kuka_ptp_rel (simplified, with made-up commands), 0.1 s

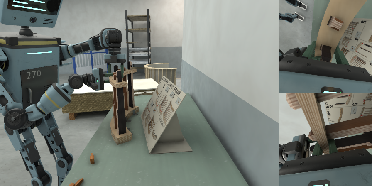R joints 44 6 -35 102 -152 35 91, 568 51 288, 72 70 0, 0 0 -100, 18. L joints 113 12 -95 62 -78 94 155, 557 79 291, 0 0 -100, 96 26 -1, 57. Torso joints 507. Base. Camera 1025 -815 471, -33 90 -27, 94 34 -2

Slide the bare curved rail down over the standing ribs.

R: GRIP(0.0)
L: GRIP(77.7)
